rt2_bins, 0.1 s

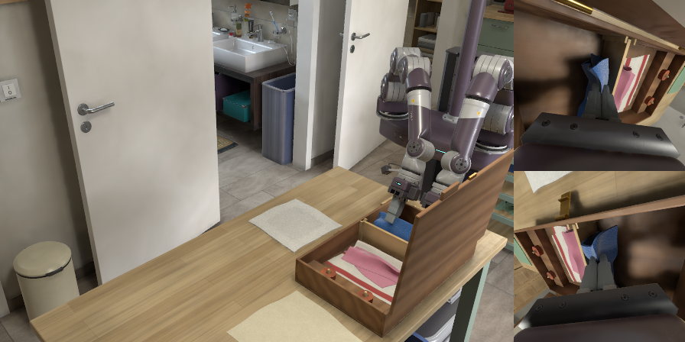R 522 126 91, 50 1 -87, -87 0 -50, 5. L 522 240 91, 50 1 -86, 86 0 50, 5. Base. Camera 1706 788 953, -61 -64 -47, -73 69 0

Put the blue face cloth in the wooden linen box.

0 124 128 126 129 132 128 255 124 128 126 128 131 129 254 128 128 128
